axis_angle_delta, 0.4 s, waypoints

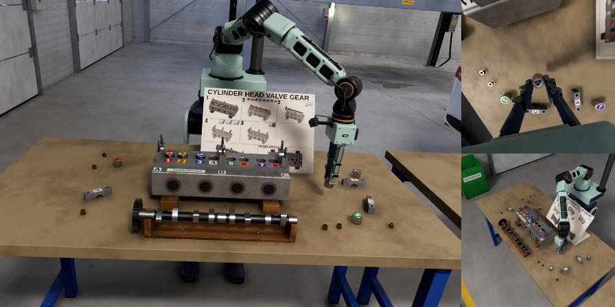R 560 331 888, 0 0 -100, -100 0 0, 29. Base. Camera 1583 -66 1387, -92 7 -39, 4 100 7

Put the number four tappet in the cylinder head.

position: -0.5 -8.8 12.0; rotation: -0.15 0.97 -0.18 0.4; gripper: 0.0
base: 0.0 0.0 0.0
